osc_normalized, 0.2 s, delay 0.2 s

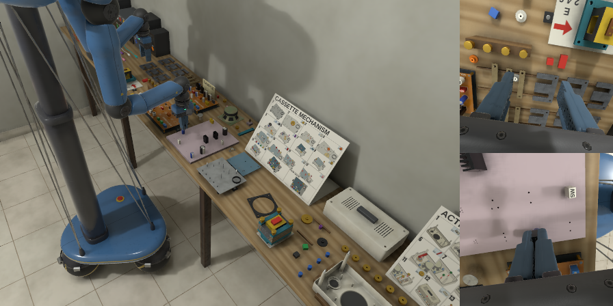R 386 -148 56, 0 -1 -100, -100 -2 0, 7. L 446 369 181, 0 0 -100, 0 100 0, 60. Base. Camera -253 -1360 1068, 46 60 -65, 82 -58 4

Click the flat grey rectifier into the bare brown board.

[0.106, 0.215, -0.016, 0.000, 0.000, 0.000, 1.00, 0.000, 0.000, 0.000, 0.000, 0.000, 0.000, -0.27, 0.000, 0.000, 0.000]
